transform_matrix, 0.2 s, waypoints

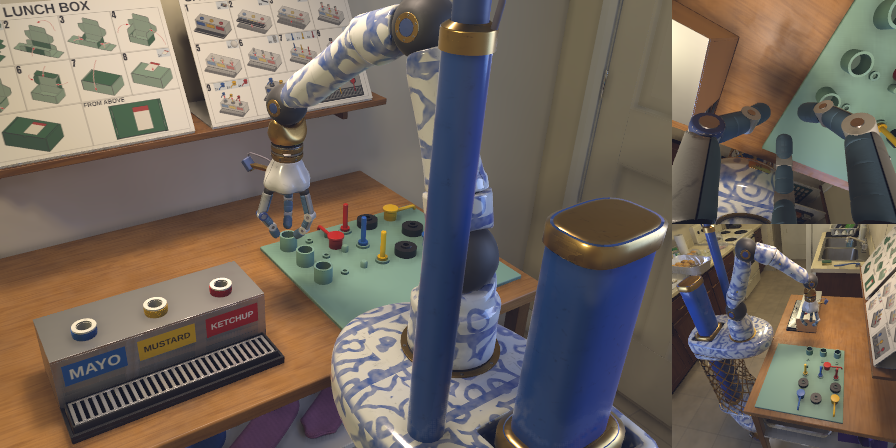R 451 82 166, 1 2 -100, -4 -100 -2, 31, tips 0 -24 147, 21 12 146, -20 12 147. Base. Camera -550 630 790, 73 -49 -47, -54 -84 2
matrix: 0.999 -0.045 0.008 0.451 -0.045 -0.999 0.019 0.082 0.007 -0.019 -1.000 0.166; gripper: 0.031; thumb: 0.000 -0.024 0.147; index: 0.021 0.012 0.146; middle: -0.020 0.012 0.147
base: 0.000 0.000 0.000

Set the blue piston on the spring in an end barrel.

matrix: 1.000 -0.012 0.008 0.485 -0.012 -1.000 0.008 -0.012 0.008 -0.008 -1.000 0.156; gripper: 0.032; index: 0.020 0.012 0.146; middle: -0.020 0.012 0.146
